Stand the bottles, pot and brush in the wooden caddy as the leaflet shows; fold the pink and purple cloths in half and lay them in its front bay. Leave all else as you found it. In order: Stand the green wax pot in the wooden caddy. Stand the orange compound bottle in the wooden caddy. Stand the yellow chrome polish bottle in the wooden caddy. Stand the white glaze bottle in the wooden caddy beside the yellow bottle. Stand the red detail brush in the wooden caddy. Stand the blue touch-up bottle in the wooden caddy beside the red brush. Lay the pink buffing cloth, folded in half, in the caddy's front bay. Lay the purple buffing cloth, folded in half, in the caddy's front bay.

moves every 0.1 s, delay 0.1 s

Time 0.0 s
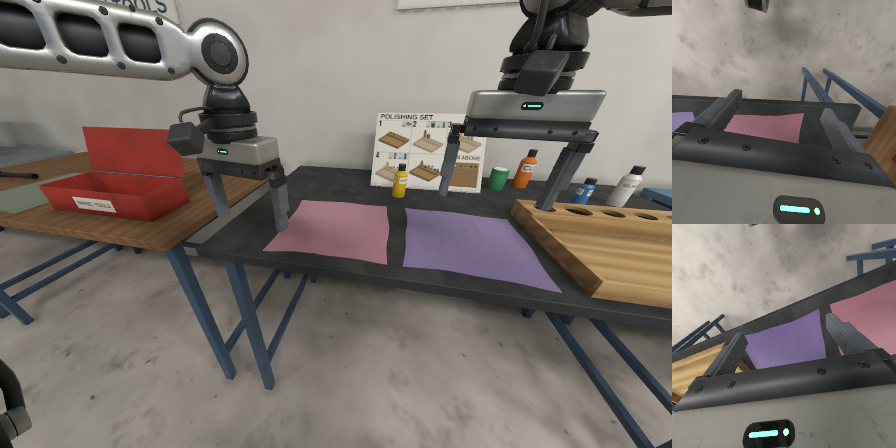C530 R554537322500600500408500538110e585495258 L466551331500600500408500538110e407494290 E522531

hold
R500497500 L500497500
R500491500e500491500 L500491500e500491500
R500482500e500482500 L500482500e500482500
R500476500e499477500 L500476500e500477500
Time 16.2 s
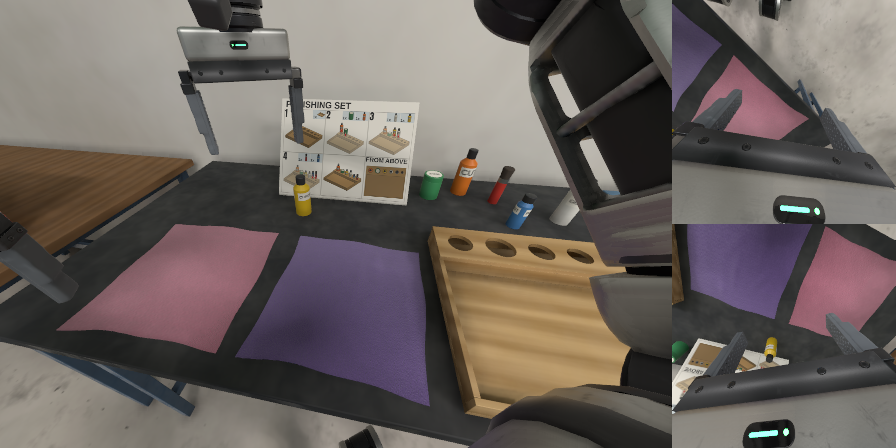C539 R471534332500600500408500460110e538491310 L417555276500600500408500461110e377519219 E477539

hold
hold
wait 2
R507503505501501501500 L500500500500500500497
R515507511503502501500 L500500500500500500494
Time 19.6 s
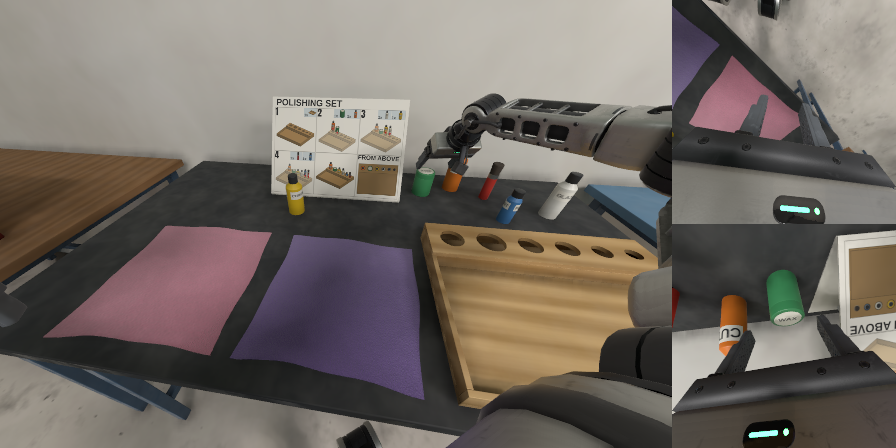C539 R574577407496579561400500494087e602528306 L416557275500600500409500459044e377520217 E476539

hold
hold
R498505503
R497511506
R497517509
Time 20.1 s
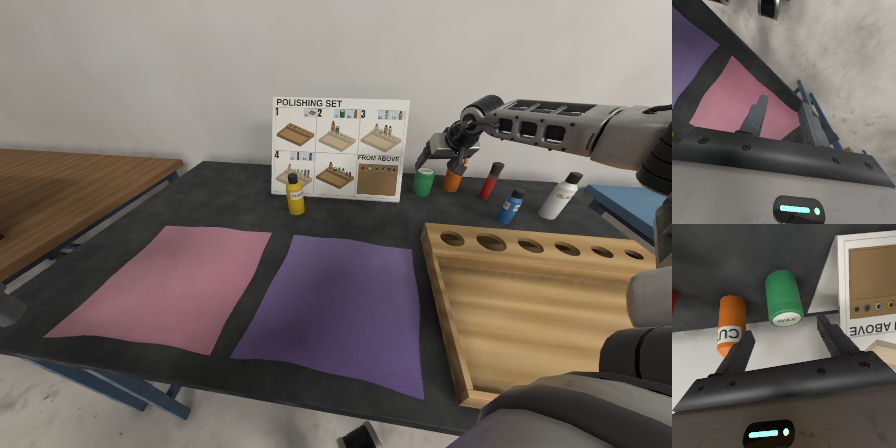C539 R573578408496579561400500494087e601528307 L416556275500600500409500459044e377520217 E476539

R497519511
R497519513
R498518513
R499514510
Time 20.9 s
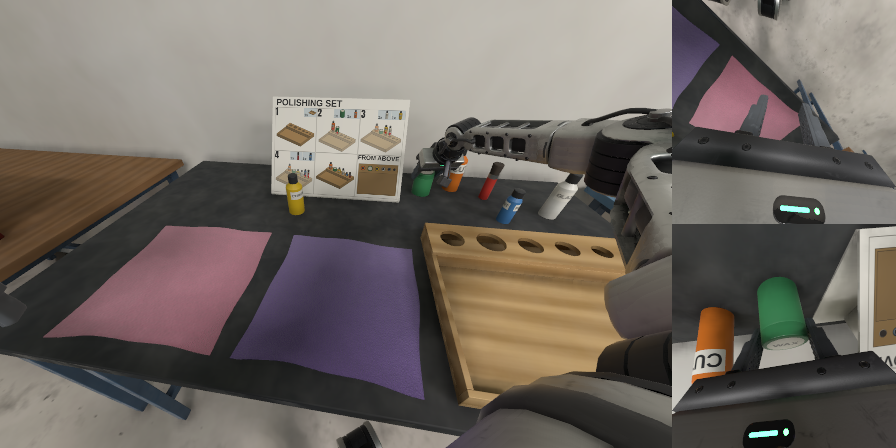C539 R572590416496579561400500493057e593531314 L416556275500600500409500459044e377520217 E476539

R500502501500500500490
R500502501500500500490
R500502500500500500490
hold
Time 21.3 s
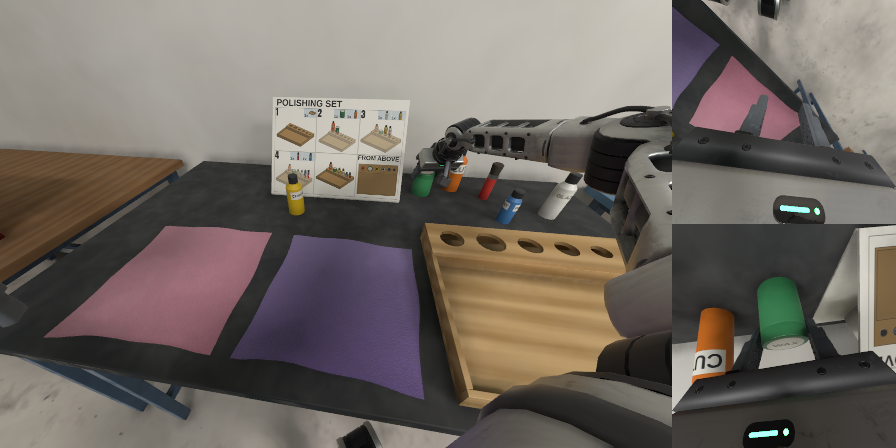C539 R572590416496579561400499493057e592531315 L416557275500600500409500459044e377520217 E476539

hold
R500494497
R501485493
R504471487500501500500
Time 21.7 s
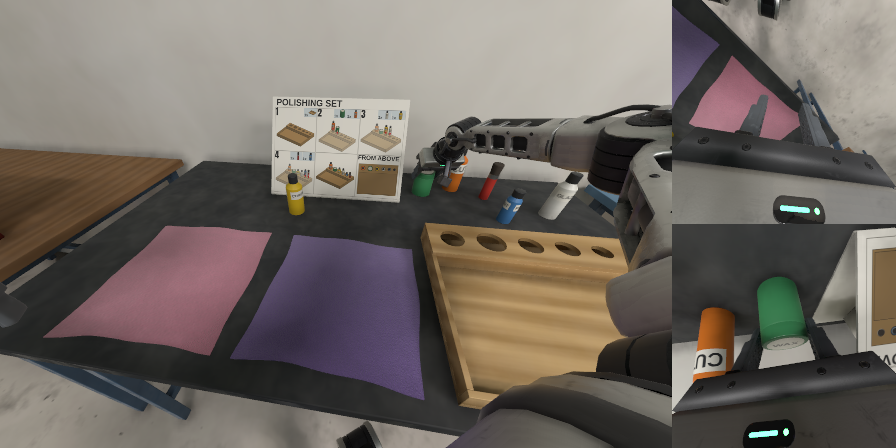C539 R572587415496579561400500493057e594530313 L416557275500600500409500459044e377520217 E476539

R505464480
R507466470500501500500
R509473461500501500500
R511483454500502500500
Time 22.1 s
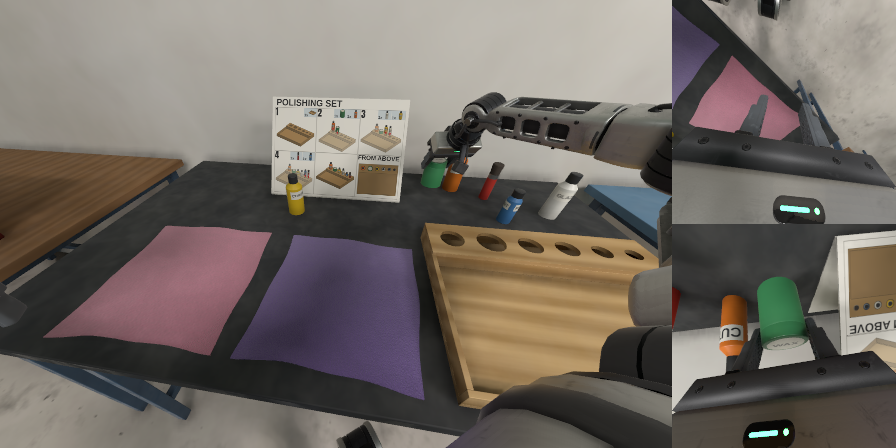C539 R574575405497579561400500495057e602527306 L416557275500600500409500459044e377520217 E476539

R512492450
R512497449500501500500
R512499448500501500500
R512500448500502500500e518533459
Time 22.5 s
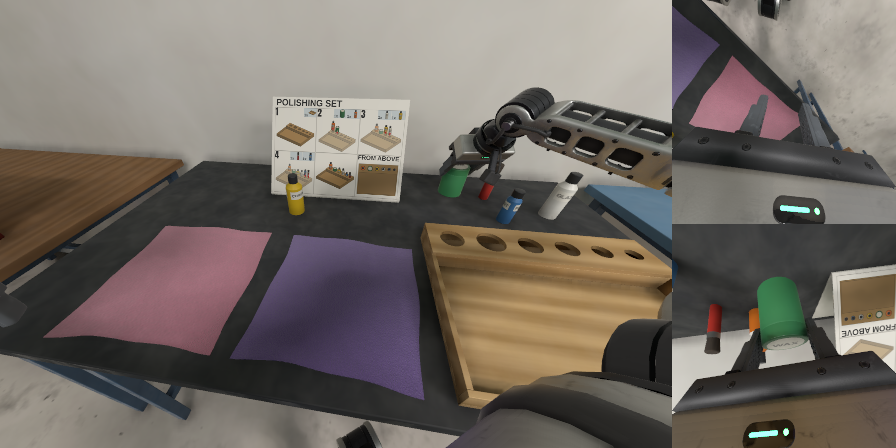C539 R579571384498579561400500497057e615536290 L416557275500600500409500459044e377520217 E476539

R512500448e512536461
R512499448499501500500
R512500449499501500500
R511503454500502500500e501528461
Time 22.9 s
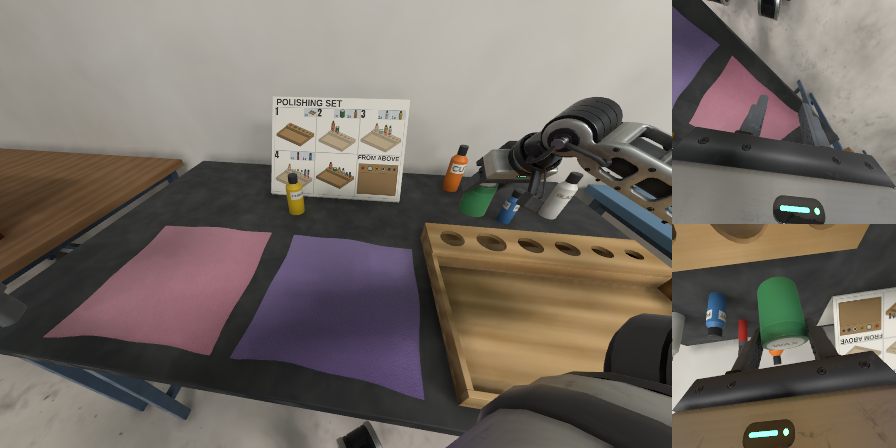C539 R585571361499579561400500499057e621550273 L416556275500600500409500459044e377520217 E476539

R509506462e498525466
R506509472e497518473
R504510482e498511480
R502506491e499504489
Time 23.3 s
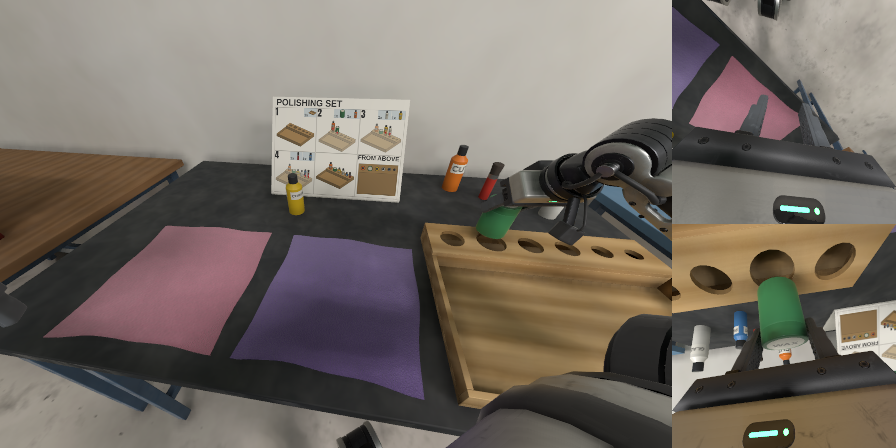C539 R588574347500579562400500500057e621561258 L416557275500600500409500459044e377520217 E476539

R501502497e499502497
hold
hold
R499502495
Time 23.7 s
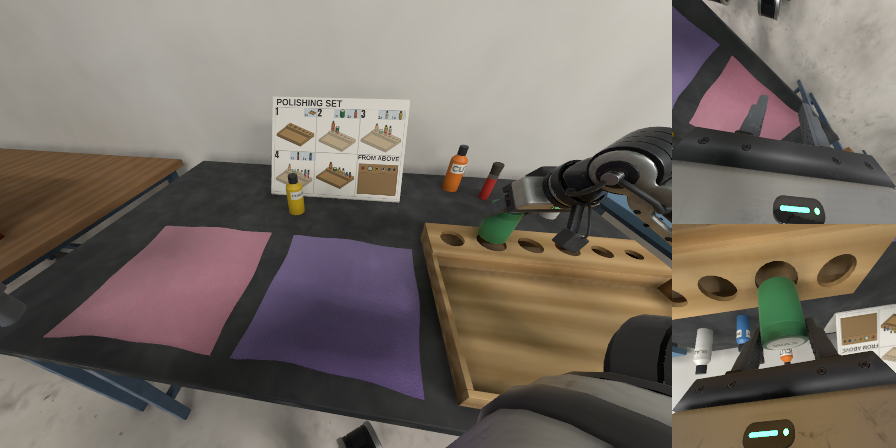C539 R588575345500579561400500500057e621562255 L416556275500600500409500459044e377520217 E476539

R497503491
R498505492
R499507496
R499509498
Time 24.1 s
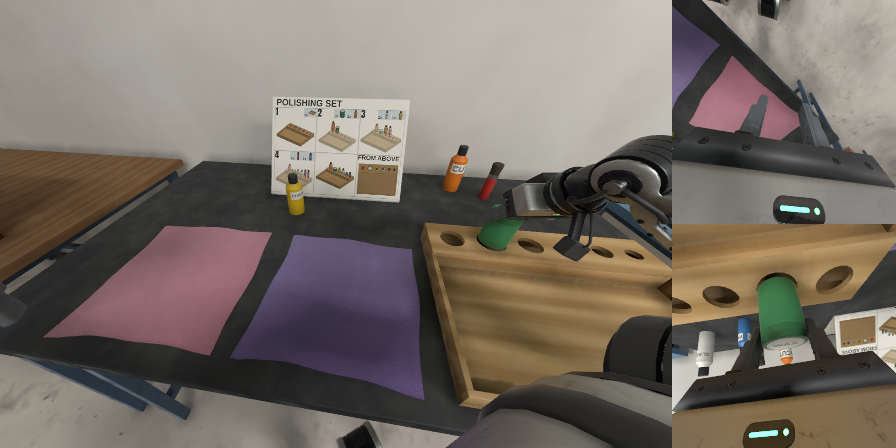C539 R588577343500579562400500501057e620563252 L416556275500600500409500459044e377520217 E476539

R500508499
R500504500
hold
R500500500
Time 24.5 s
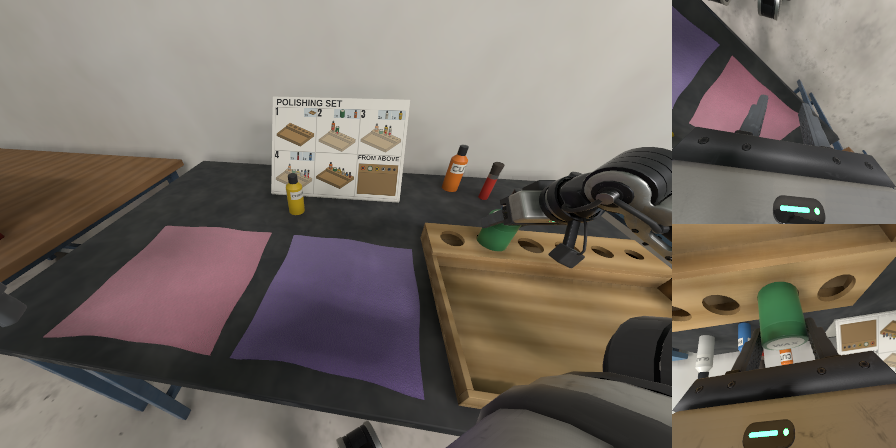C539 R587580343500579561400500500057e620564250 L416556275500600500409500459044e377520217 E476539

hold
R500501500
R500504500
R500508500e498504498
R500512500e498505496
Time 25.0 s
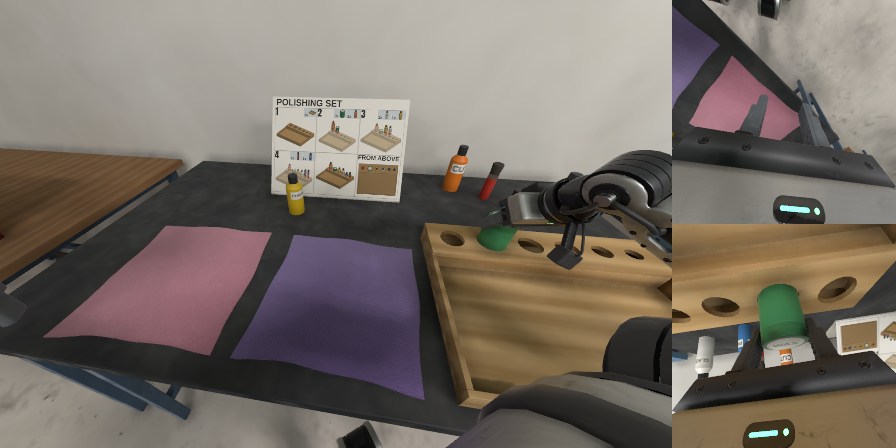C539 R588581343500579561400500500057e620564250 L416556275500600500409500459044e377520217 E476539

R500513500e498503495
R500512499e498503495
R500510499500500500514
R500506500
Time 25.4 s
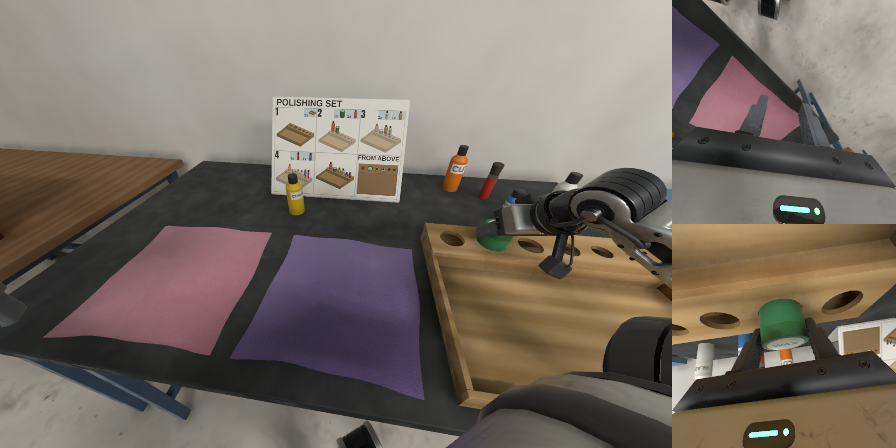C539 R588587343500579561400500500071e619566248 L416557275500600500409500459044e377520217 E476539

hold
hold
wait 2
R500492498
R500483498
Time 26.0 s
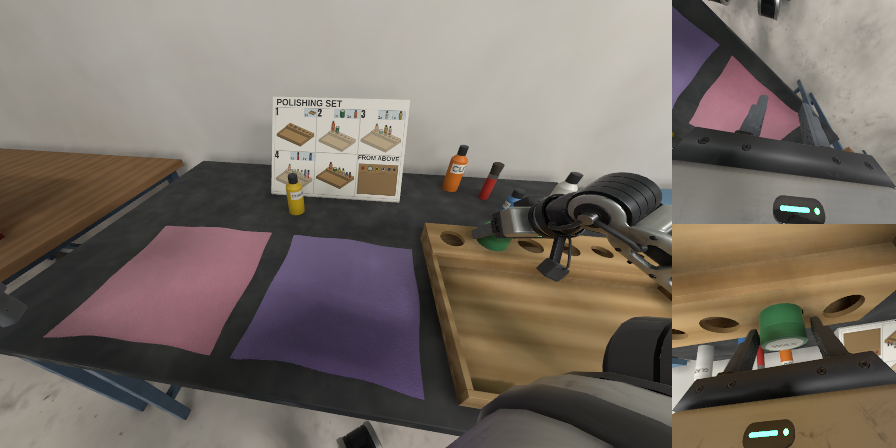C539 R588587342500579561400500500071e619565248 L416557275500600500409500459044e377520217 E476539

R500474502500501500500e503495513
R502471511500502500503e504492522
R504478528501503500500e505485532
R505488543502505500500e505480537
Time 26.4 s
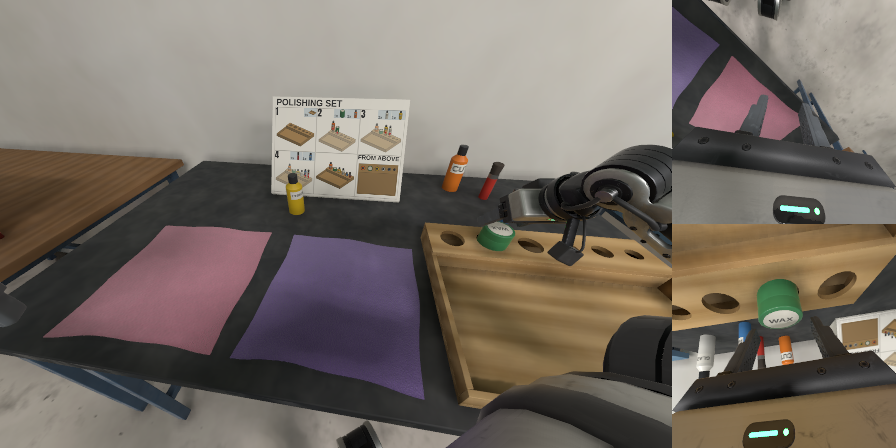C539 R588576346501579562400500502074e621561257 L416556275500600500409500459044e377520217 E476539

R506494550502506499500e502477541
R507496551502506499500
R507496551502506500500
R507497550502506500503
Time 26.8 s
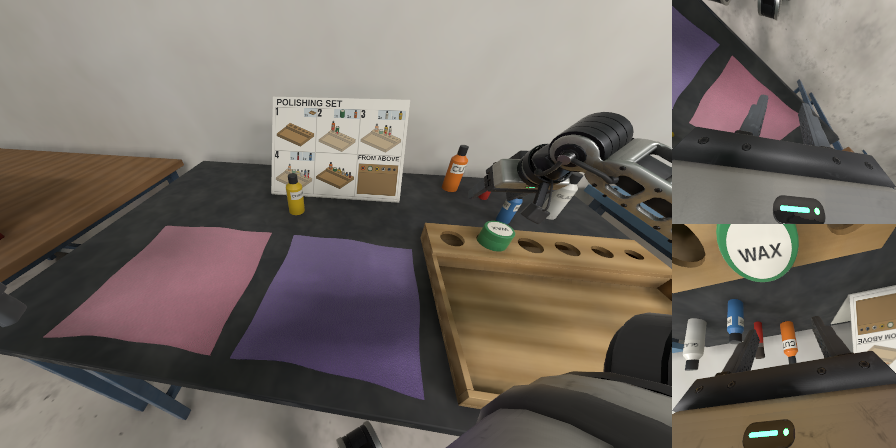C539 R591574367507577563401501511074e621550274 L416557275500600500409500459044e377520217 E476539

R506496550502506500500
R507496551503506499505
R507496551503506499500
R506496550502505500500
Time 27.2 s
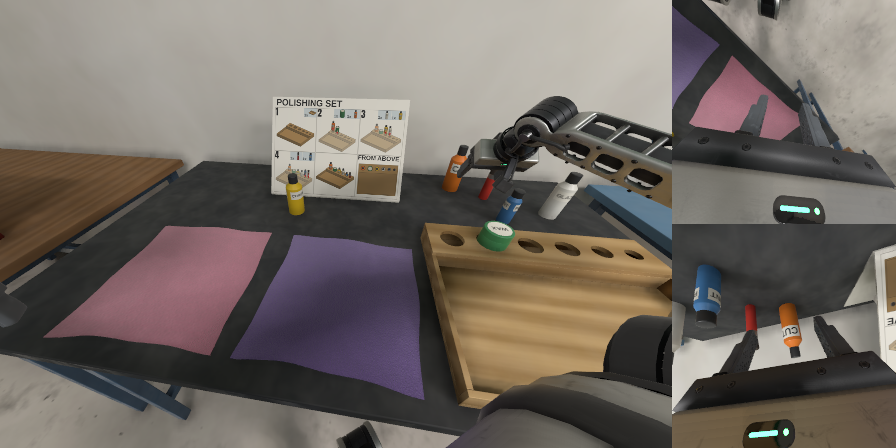C539 R593572386512576564402500519079e617539286 L416557275500600500409500459044e377520217 E476539

R506496547502505500500
R506497542502505499500
R504499532
R503499521501502500500
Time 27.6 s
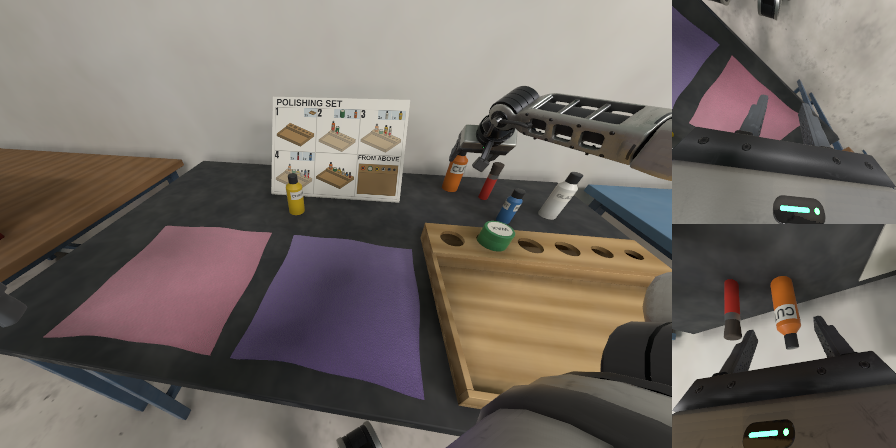C539 R596570406518574565404500526079e607529301 L416557275500600500409500459044e377520217 E476539

R502500510
R501500503
hold
hold
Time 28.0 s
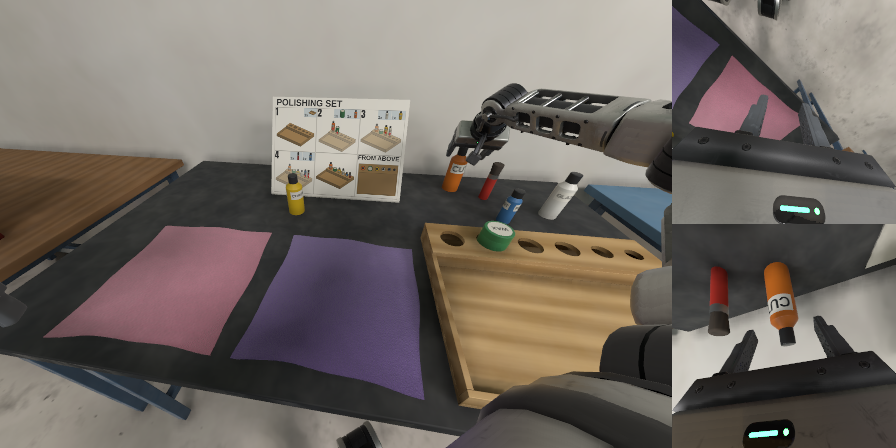C539 R596570412519574565404500528079e602527306 L416557275500600500409500459044e377520217 E476539

hold
R502505504
R503511509
R504516514501500500500
R504518516
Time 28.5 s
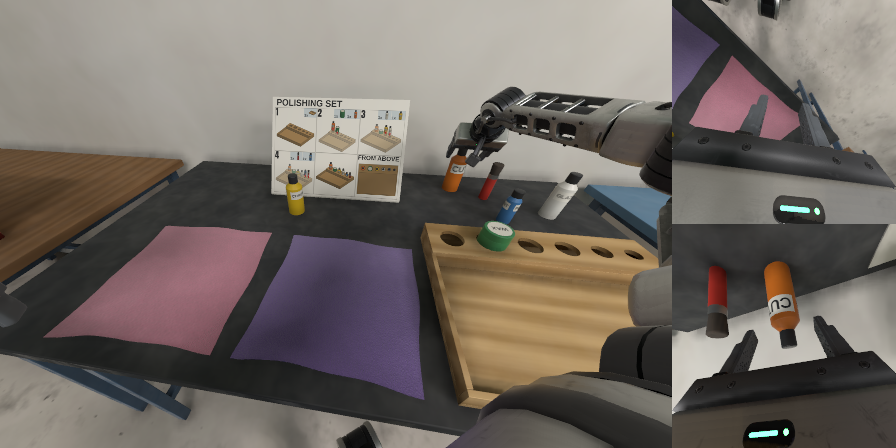C539 R597572413519574565404500528079e601527307 L416557275500600500409500459044e377520217 E476539

R505518516
R504516515
R503513513
R503511510500500500460
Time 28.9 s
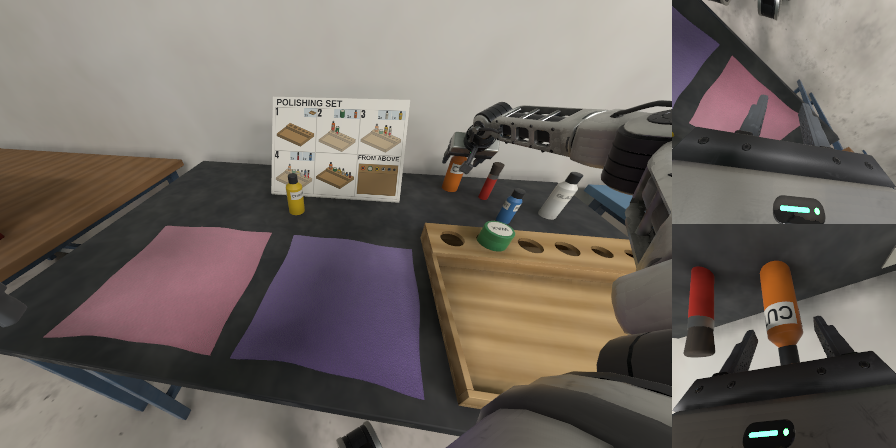C539 R599580420519573566404500528079e595530313 L416557275500600500409500459044e377520217 E476539

R502507506500500499460
R501503503500500499460
R500501501500500500460
R501501501501500500490
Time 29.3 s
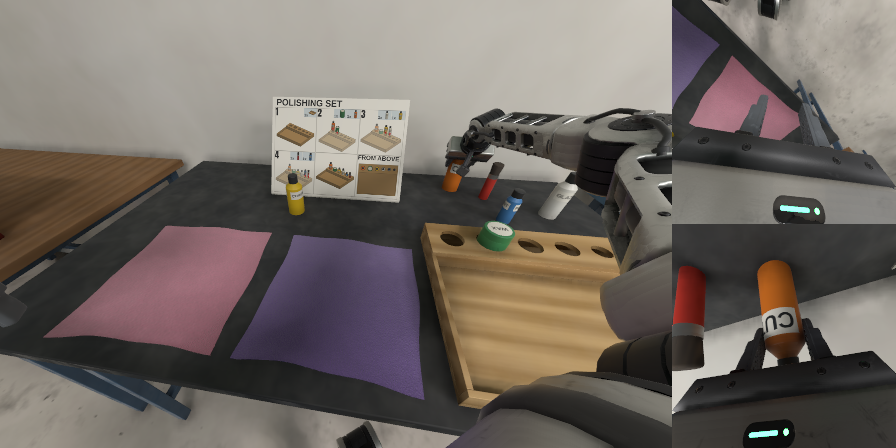C539 R600583423519573565404501528049e591532316 L416557275500600500409500459044e377520217 E476539

R501501500501500500490
R501501501500500500490
R500501501
hold
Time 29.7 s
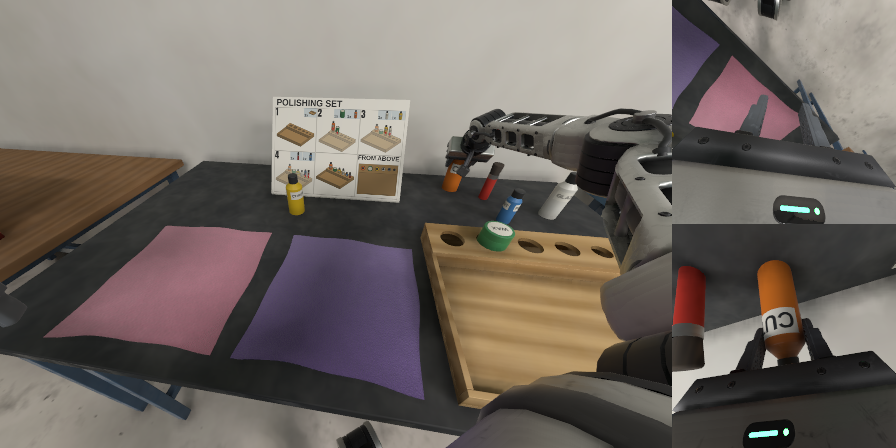C539 R600583423519573565404500528049e591532316 L416557275500600500409500459044e377520217 E476539

hold
R500493497500501500500
R498484494500503500500
R495470488501504500500
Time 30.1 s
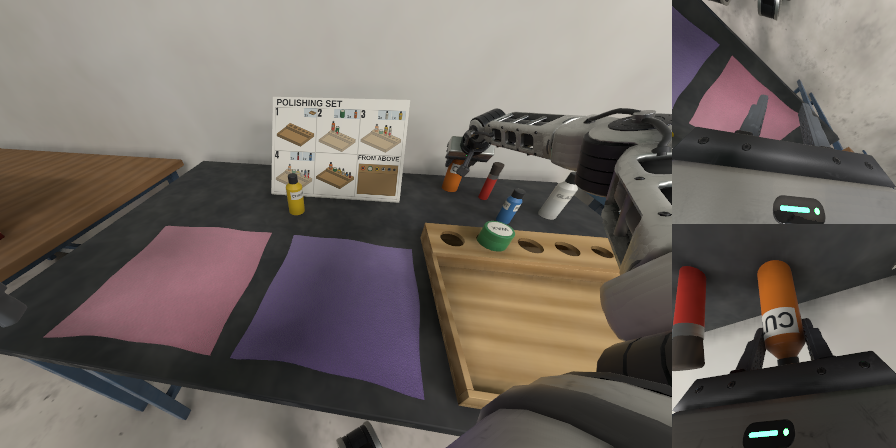C539 R600583422520573565404501528049e591532315 L416557275500600500409500459044e377520217 E476539

R492463481501505500500
R490465472500507500500
R486471465500509500500
R483481458500510500500
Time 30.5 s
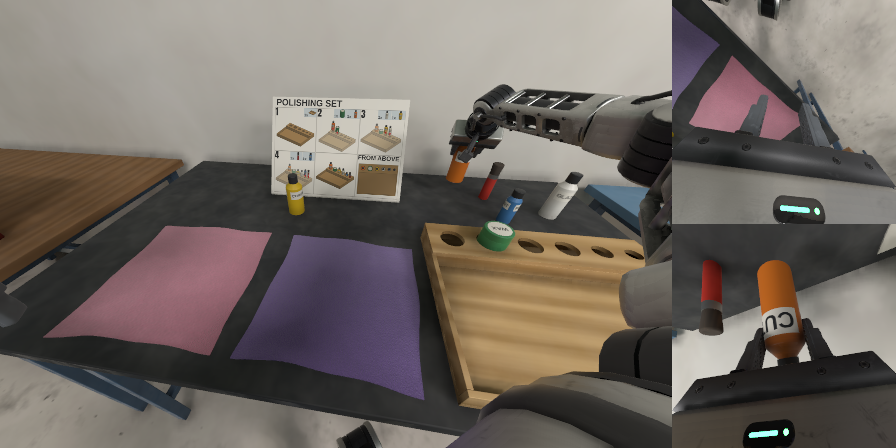C539 R597569415525573564407501536049e598526309 L416557275500600500409500459044e377520217 E476539

R481491453500510501500
R481497451500510501500
R481499450500510500500
R480499450500510500500
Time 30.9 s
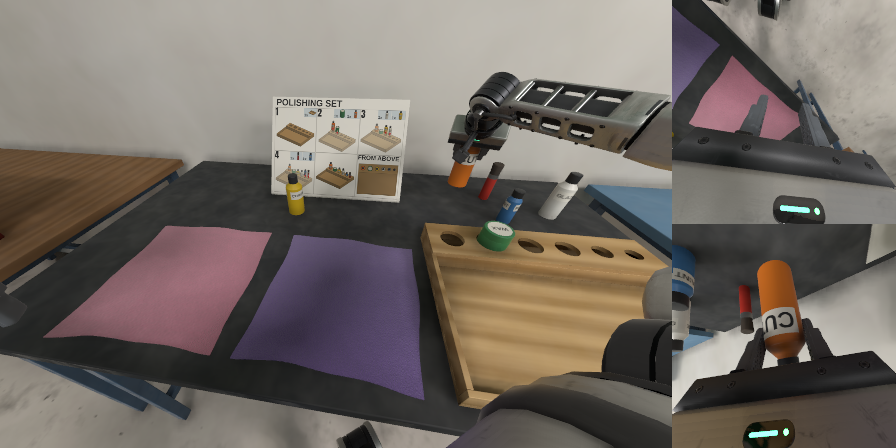C539 R589564395533573560413500549049e607527300 L416557275500600500409500459044e377520217 E476539

R480499451500510500500
R480499451500510500500
R480499450500510500500
R480499450499510500500
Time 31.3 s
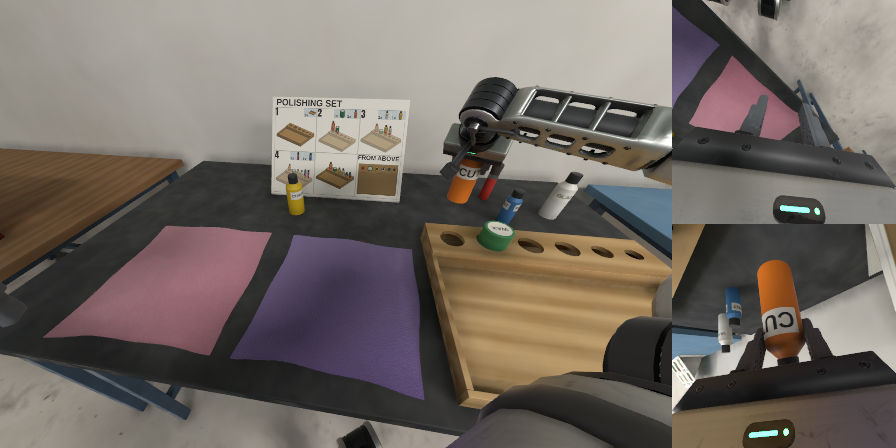C539 R580564371543573554422499563049e611530295 L416557275500600500409500459044e377520217 E476539

R480500451499510500500
R482503456500509500500
R485506463500507500500
R489508474499504500500
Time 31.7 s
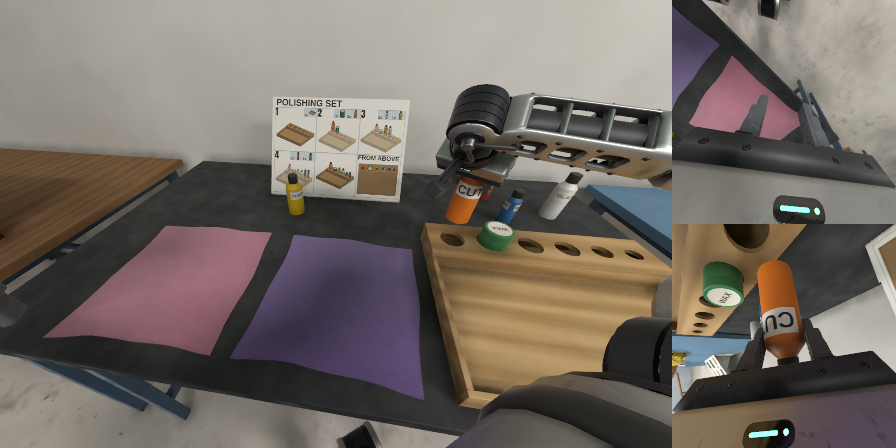C539 R572565352549572548431499572049e610530297 L416557275500600500409500459044e377520217 E476539

R493509483
R496507491
hold
hold
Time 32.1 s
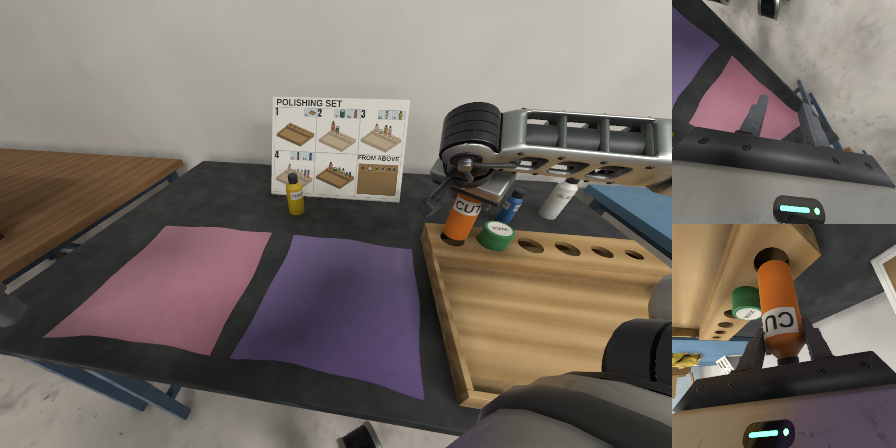C539 R569568346550573546433500574049e610530297 L416557275500600500409500459044e377520217 E476539

hold
R499503499
R498507498
R499509498
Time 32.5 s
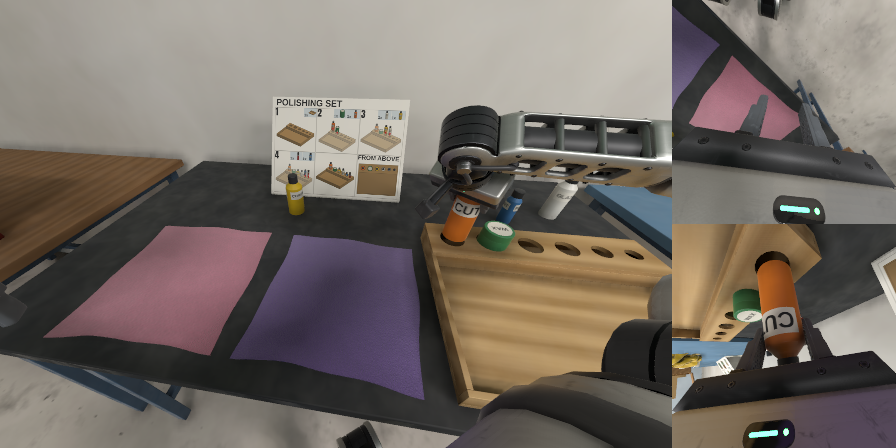C539 R569569345550573546433500574049e610530297 L416557275500600500409500459044e377520217 E476539

R499508499
R500507499
R500506500
R500504500
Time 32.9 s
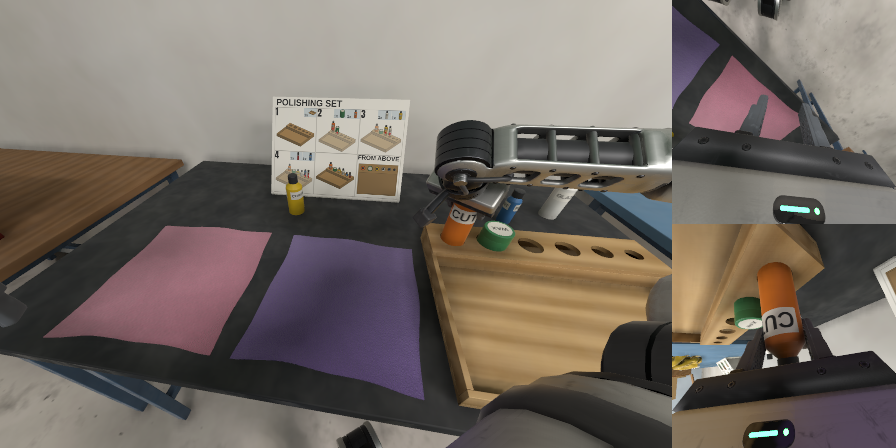C539 R569573345550573546433500574049e610530298 L416557275500600500409500459044e377520217 E476539

hold
hold
hold
R500504500
R500509500
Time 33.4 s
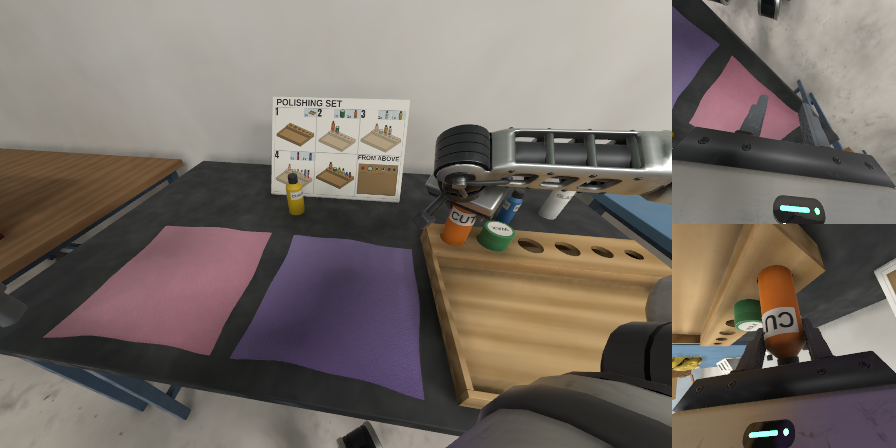C539 R569574345550573546433500574049e610531298 L416557275500600500409500459044e377520217 E476539

R500512499
R500512499
R499512500
R500511500500500500514
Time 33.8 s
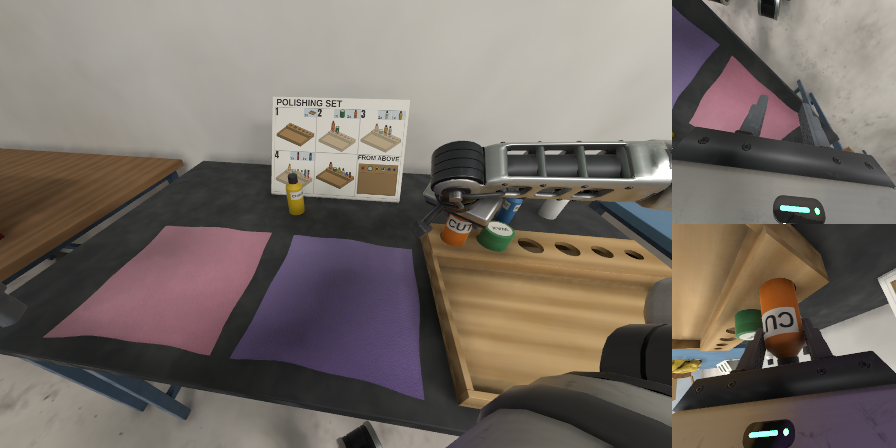C539 R569580345550573546433500574049e609532298 L416557275500600500409500459044e377520217 E476539

hold
hold
hold
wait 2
R499492500
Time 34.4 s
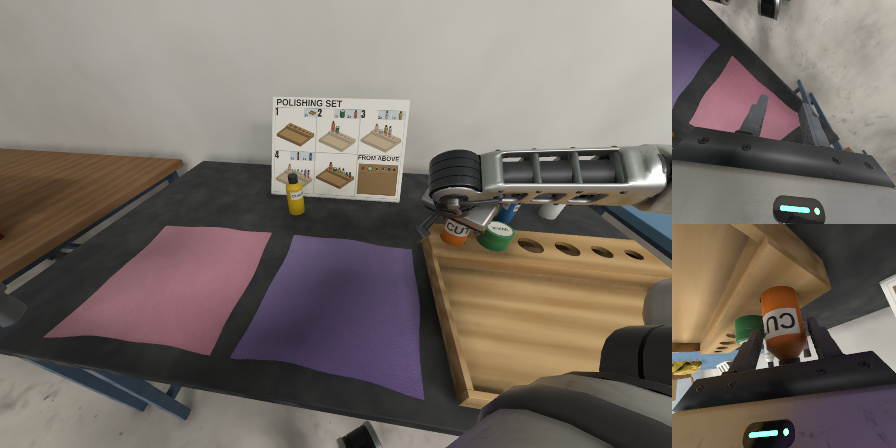C539 R569581345550573546433500574063e609532298 L416557275500600500409500459044e377520217 E476539

R498481499
R497469497e498491500
R495462497e498487501
R489461500500499500500e493483506
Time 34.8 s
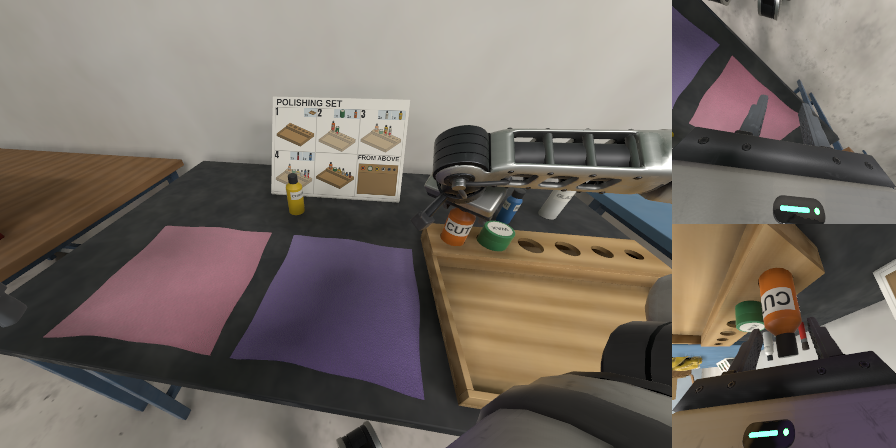C539 R568571344550573546432500574063e609530298 L416557275500600500409500459044e377520217 E476539

R480466504499497500500
R466480511499493501500
R454494517498491502497
R449501520498490502500
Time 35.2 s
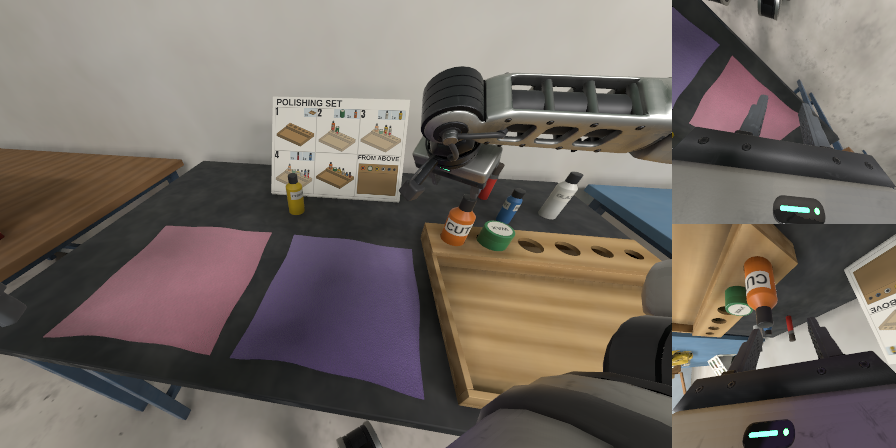C539 R557560347546574549427500569061e603522303 L416556275500600500409500459044e377520217 E476539

R448502520498488502500
R448502520498488502500
R448503520498488502500e462487518
R447503520498488502500
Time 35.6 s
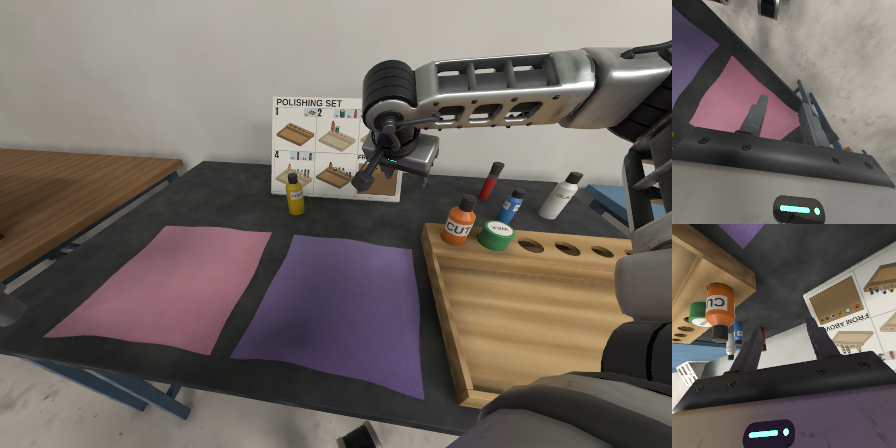C539 R531561357535577553416500554060e583513316 L416556275500600500409500459044e377520217 E476539

R448502520498489502497
R448502520498489502497
R448502520498488501500
R448502519498488501500
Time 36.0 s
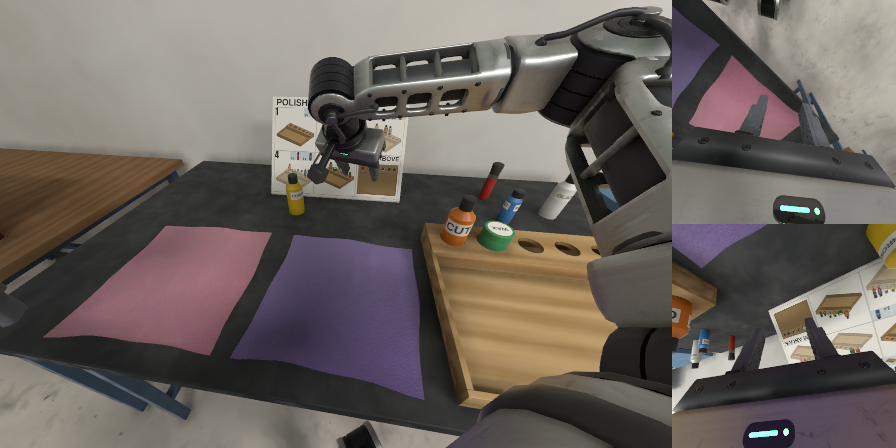C539 R512561364526579555409500542057e570511320 L416557275500600500409500459044e377520217 E476539

R448503519498488502500
R448502520498488502500
R449502520498489501500
R451502519498489501500
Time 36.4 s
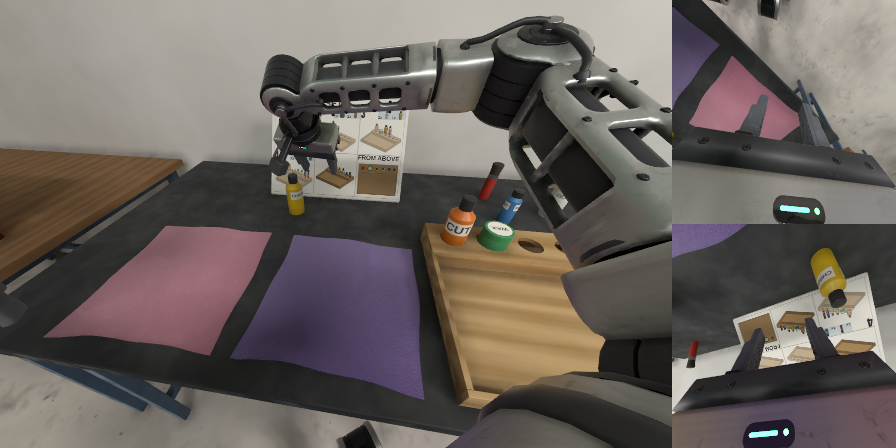C539 R489562372515582555403500526057e553513324 L416556275500600500409500459044e377520217 E476539

R456502517498490501500
R467501513499492500500
R478500509500495500500
R490500506
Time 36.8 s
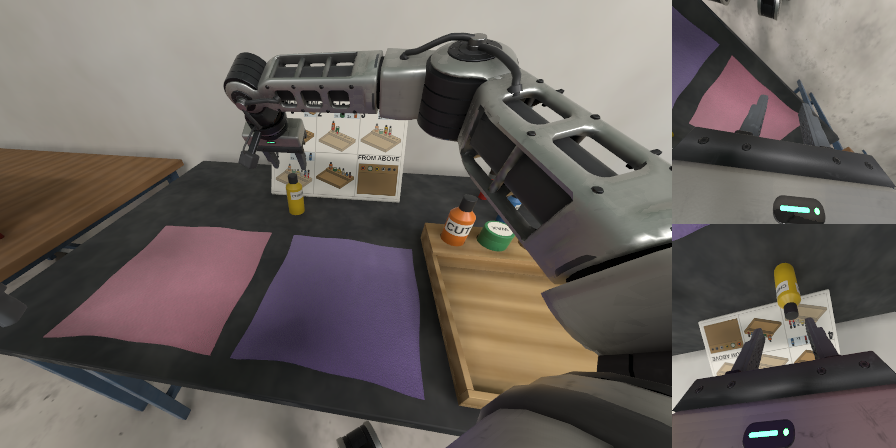C539 R472563378508584554401501514057e536516323 L416557275500600500409500459044e377520217 E476539

hold
R500500501
hold
R500501501500499500500
R501505504
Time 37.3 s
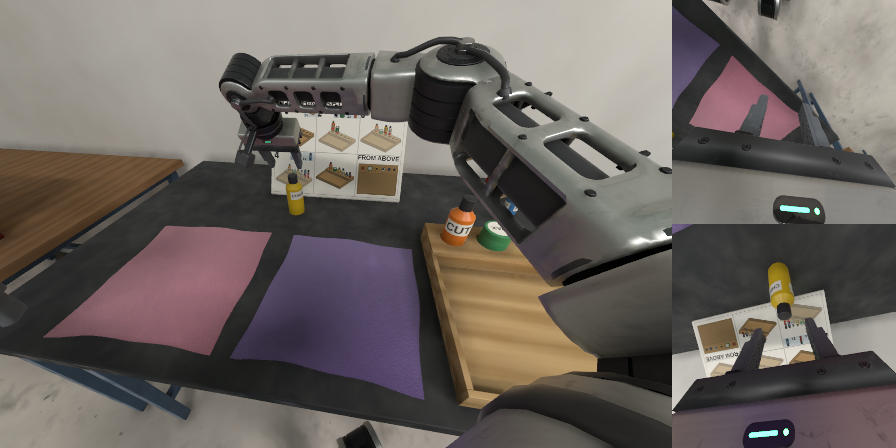C539 R470563379507584554401500513057e534517323 L416557275500600500409500459044e377520217 E476539

R501511507
R501518511
R501522514501499501500
R502521514
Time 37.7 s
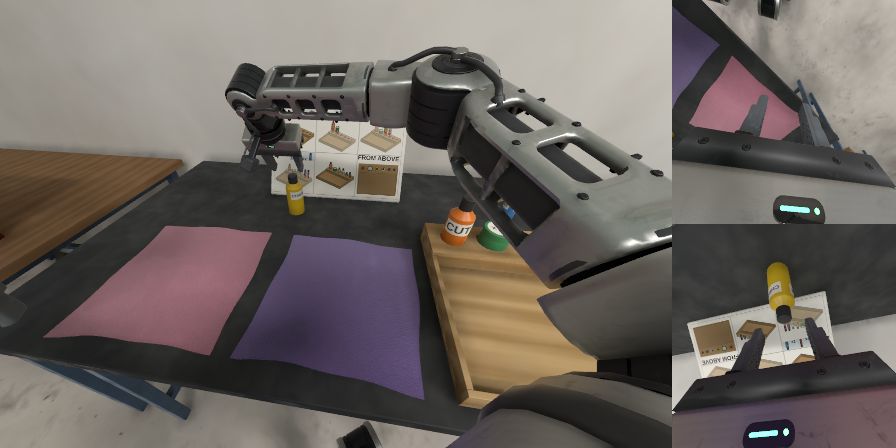C539 R471568382507584554401500512057e533519324 L416557275500600500409500459044e377520217 E476539

R502519513500500500500
R500515510
R501512507500500500460
R501507505500500500460
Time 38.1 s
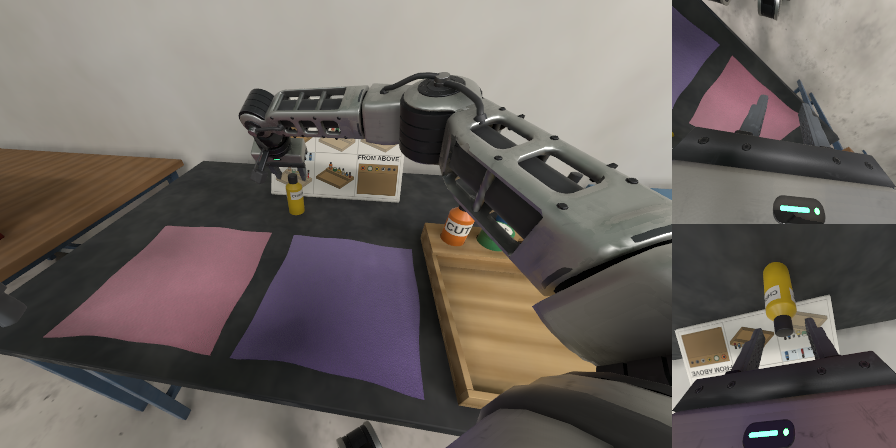C539 R471576388506584555401500511057e532525324 L416557275500600500409500459044e377520217 E476539

R501505503500500500460
R500502501500500500475
hold
hold
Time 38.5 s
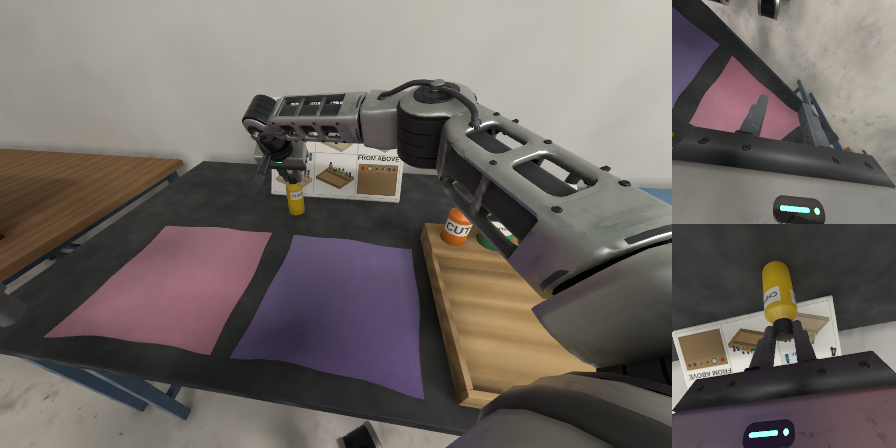C539 R471578389506584555401500511025e531526325 L416557275500600500409500459044e377520217 E476539

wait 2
R503494499
R507484498
R515470496
R522462493500501500500
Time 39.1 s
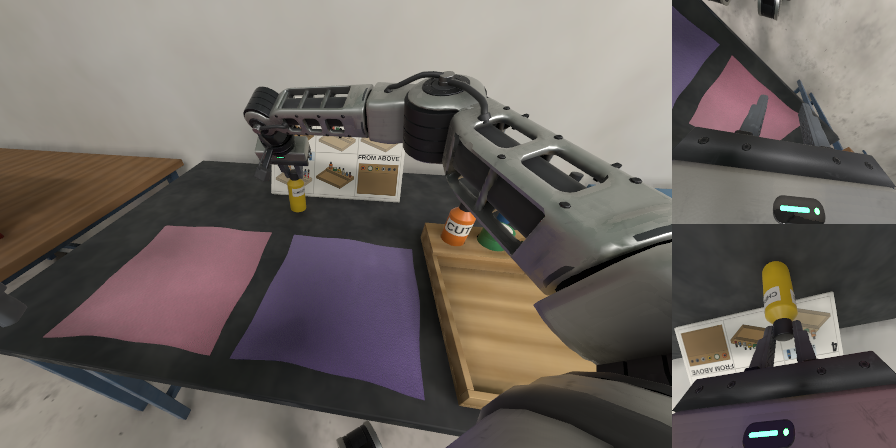C539 R474573388506584554401500511025e533524324 L416557275500600500409500459044e377520217 E476539

R533465492
R542474490500501500500
R550485490
R553493490500501500500
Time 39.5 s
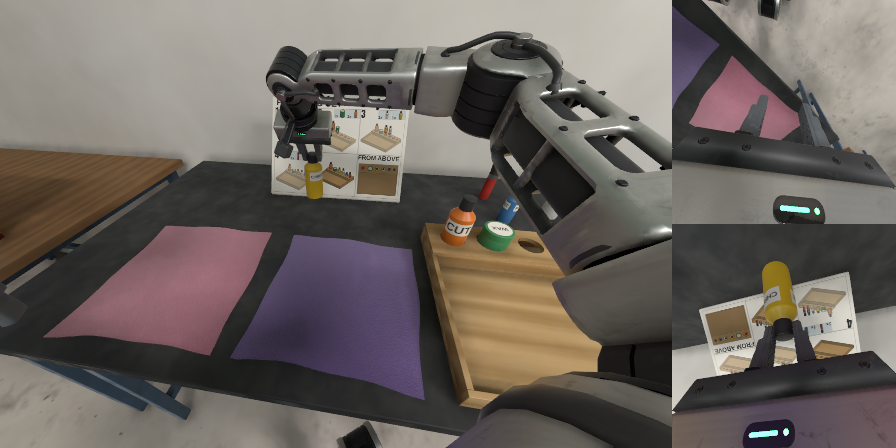C539 R489560384507583555401500512025e548516325 L416557275500600500409500459044e377520217 E476539

R555499490e553497491
R555500490500502500500
R555500489
R555499489
